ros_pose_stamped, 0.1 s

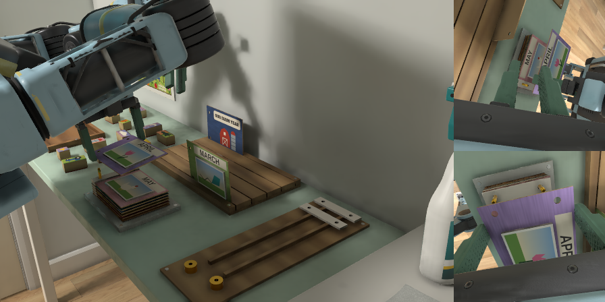R 383 59 900, 12 -2 -99, 99 4 12, 103. L 540 71 994, -39 -58 -72, -83 -12 55, 24. Base. Camera 40 -853 1278, 52 76 -39, 81 -58 -5
right_pose: {position: {x: 0.3832, y: 0.0589, z: 0.8996}, orientation: {x: 0.693, y: 0.718, z: 0.035, w: 0.052}}
right_gripper: {position: 0.1029}
left_pose: {position: {x: 0.5397, y: 0.0709, z: 0.9938}, orientation: {x: 0.749, y: -0.545, z: 0.013, w: 0.377}}
left_gripper: {position: 0.0239}
base: {forward: 0.0000, left: 0.0000, turn_left: 0.000}

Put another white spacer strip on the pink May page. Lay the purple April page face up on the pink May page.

right_pose: {position: {x: 0.3781, y: 0.0574, z: 0.8755}, orientation: {x: 0.702, y: 0.712, z: 0.007, w: 0.007}}
right_gripper: {position: 0.0973}
left_pose: {position: {x: 0.5482, y: 0.0788, z: 0.9929}, orientation: {x: 0.759, y: -0.554, z: 0.037, w: 0.340}}
base: {forward: -0.0001, left: 0.0000, turn_left: 0.000}
